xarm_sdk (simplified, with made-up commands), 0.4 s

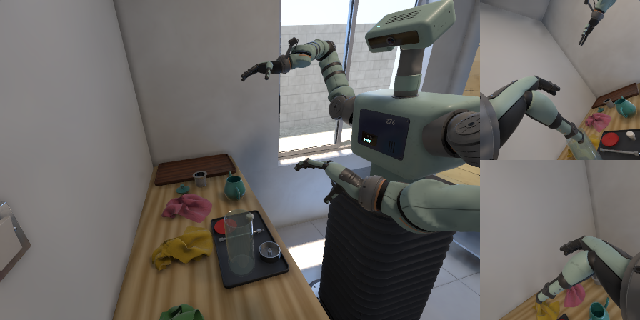R 443 -224 556, 72 56 -42, 63 -77 5, 81, tips 13 -10 103, 18 89 104, 3 90 105. L 430 170 334, 27 -72 -63, -46 48 -75, 81, tips 13 10 103, 18 -89 104, 3 -90 105. Base. Camera 690 562 592, -20 -90 -39, -97 24 -6
right.set_servo_cartesian([442.8, -224.0, 556.1, 173.0, -64.9, 45.7])
right.set_gripper_position(850)
right.move_thumb(12.6, -10.3, 103.3)
right.move_index(17.8, 89.0, 104.3)
right.move_middle(3.4, 89.6, 105.3)
left.set_servo_cartesian([429.7, 170.2, 333.6, -130.3, -11.5, -149.9])
left.set_gripper_position(850)
left.move_thumb(12.7, 10.3, 103.3)
left.move_index(17.8, -89.0, 104.3)
left.move_middle(3.4, -89.5, 105.3)
base.move(0.0, 0.0, 0.0)

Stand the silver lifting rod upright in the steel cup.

right.set_servo_cartesian([429.0, -222.9, 523.3, 255.5, -50.8, -29.3])
left.set_servo_cartesian([429.8, 169.8, 333.7, -130.3, -11.5, -149.9])
left.move_middle(3.4, -89.4, 105.3)
base.move(0.0, 0.1, 0.0)
